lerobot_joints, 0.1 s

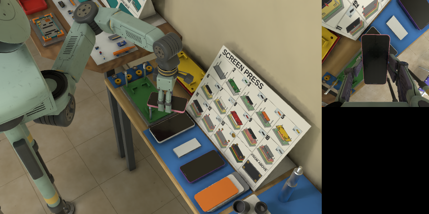R joints -50 103 71 122 68 98 -30, 593 -95 139, 0 -1 -100, -72 -69 0, 64. Torso joints 530. Camera 154 -799 1099, 32 55 -77, 86 -51 -1
{"j1.pos": -49.7, "j2.pos": 103.5, "j3.pos": 71.0, "j4.pos": 122.1, "j5.pos": 68.4, "j6.pos": 97.9, "j7.pos": -30.2, "grip.pos": 54, "t1.pos": 530.2}

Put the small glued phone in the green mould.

{"j1.pos": -57.4, "j2.pos": 103.7, "j3.pos": 68.0, "j4.pos": 122.4, "j5.pos": 66.3, "j6.pos": 100.5, "j7.pos": -8.0, "grip.pos": 44, "t1.pos": 529.9}
